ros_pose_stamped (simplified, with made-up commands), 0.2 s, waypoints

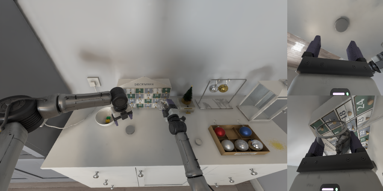R 754 10 980, 89 46 0, -14 27 -95, 71. L 557 235 1003, 0 0 -100, 73 -69 0, 76. Base. Camera 240 23 1524, 70 20 -68, 28 -96 0
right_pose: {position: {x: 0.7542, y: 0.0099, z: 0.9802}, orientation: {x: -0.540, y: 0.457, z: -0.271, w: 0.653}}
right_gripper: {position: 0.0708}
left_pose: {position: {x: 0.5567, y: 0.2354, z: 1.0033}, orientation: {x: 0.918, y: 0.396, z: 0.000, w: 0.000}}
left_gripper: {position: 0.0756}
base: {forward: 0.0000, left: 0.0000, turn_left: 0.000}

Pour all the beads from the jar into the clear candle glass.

right_pose: {position: {x: 0.7578, y: 0.0047, z: 0.9842}, orientation: {x: -0.504, y: 0.494, z: -0.223, w: 0.672}}
right_gripper: {position: 0.0613}
left_pose: {position: {x: 0.5575, y: 0.2362, z: 1.0026}, orientation: {x: 0.917, y: 0.398, z: -0.002, w: 0.000}}
base: {forward: 0.0005, left: 0.0001, turn_left: -0.001}
